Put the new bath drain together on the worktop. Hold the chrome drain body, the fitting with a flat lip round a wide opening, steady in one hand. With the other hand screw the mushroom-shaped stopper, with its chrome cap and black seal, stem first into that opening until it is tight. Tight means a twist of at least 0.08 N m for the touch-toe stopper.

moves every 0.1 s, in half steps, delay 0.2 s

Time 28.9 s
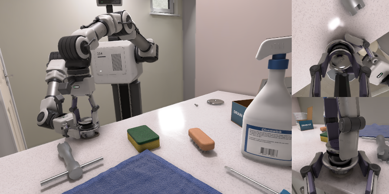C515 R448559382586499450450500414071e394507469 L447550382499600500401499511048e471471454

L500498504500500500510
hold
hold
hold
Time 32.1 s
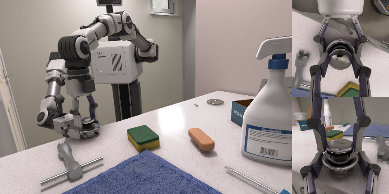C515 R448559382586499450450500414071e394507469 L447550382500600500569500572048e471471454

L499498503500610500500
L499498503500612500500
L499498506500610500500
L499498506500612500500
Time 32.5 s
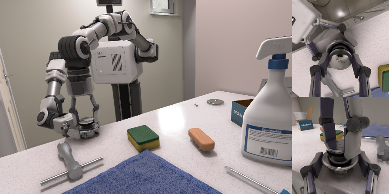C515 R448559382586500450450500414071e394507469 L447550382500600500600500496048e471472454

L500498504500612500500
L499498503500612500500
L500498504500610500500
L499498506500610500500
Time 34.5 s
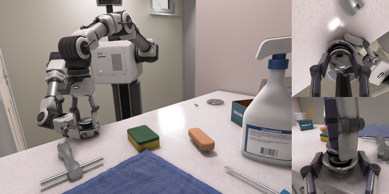C515 R448559382586499450450500414071e394507469 L447551382499600500401500512049e471471454

hold
L499498506500492500500
L499498506500454500500
L499498503500412500500
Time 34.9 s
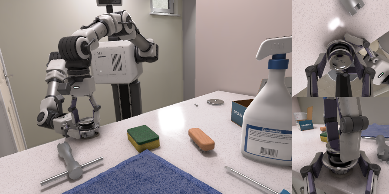C515 R448559382586500450450500414071e394507469 L447551382499600500400499509059e471471454

L499498503500394500500
L500498504500390500500
L500498504500388500500
L500498504500388500500
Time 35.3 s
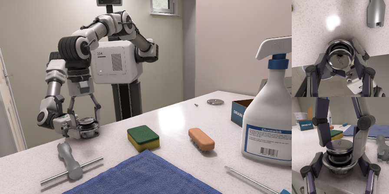C515 R448559382586500450450500414071e394507469 L447551382499600500419500441059e471471454

L500498504500388500500
L499498503500388500500
L499498503500390500500
L499498506500390500500
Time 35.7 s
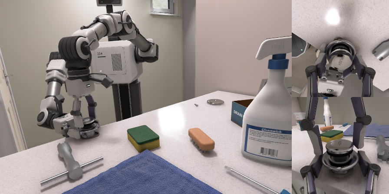C515 R448559382586500450450500414071e394507469 L447551382500600500491500400059e471471454

L499498506500388500500
L500496504500388500500
L500498504500388500500
L500498504500390500500
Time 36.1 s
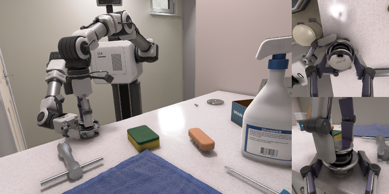C515 R448559382586500450450500414071e394507469 L447551382500600500560500420059e471471454

L499498503500390500500
L499498503500388500500
L500498504500388500500
L500498504498388501500
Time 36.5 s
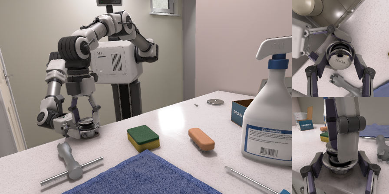C515 R448559382586500450450500414071e394507469 L447551382500600500600500490059e471472454

L499498503498388501500
L498498504500388500500
L500498504500388500500
L500498504500404500486
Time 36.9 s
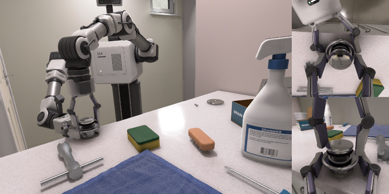C515 R448559382586500450450500414071e394507469 L447551382500600500566500575059e471472454

L500498504500482500500
L500498504500566500500
L500498504500606500500
L499498503500612500500
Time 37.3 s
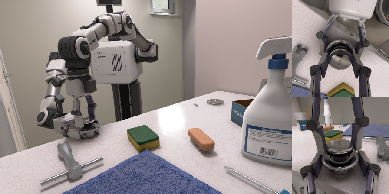C515 R448559382586499450450500414071e394507469 L447551382500600500544500590048e471472454

L498498504500612500496
L499498506500612500500
L499498506500612500500
L500498504500612500500
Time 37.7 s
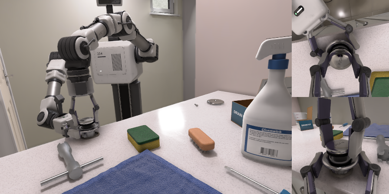C515 R448559382586500450450500414071e394507469 L447551382500600500599500517048e471472454

L500498504500612500500
L500498504500610500500
L500498504500612500500
L500498504500610500500
